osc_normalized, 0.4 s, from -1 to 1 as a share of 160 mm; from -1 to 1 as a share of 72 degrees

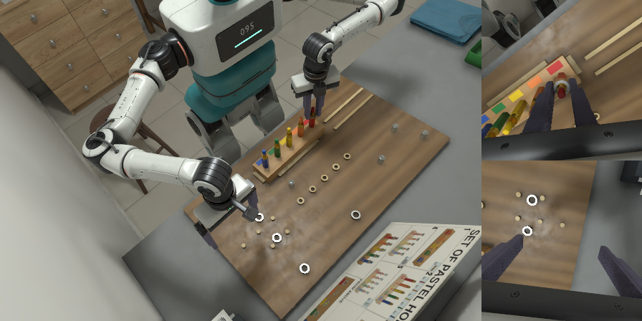R 494 -358 174, 0 0 -100, 6 -100 0, 128. L 347 71 125, 0 0 -100, 41 91 0, 25. Base. Camera 809 -448 970, -48 24 -84, 62 77 -14

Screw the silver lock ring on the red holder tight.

[0.000, 0.000, 0.000, 0.000, 0.000, 0.000, -1.00, -0.004, -0.004, 0.003, 0.003, -0.004, -0.267, 0.70, 0.000, 0.000, 0.000]
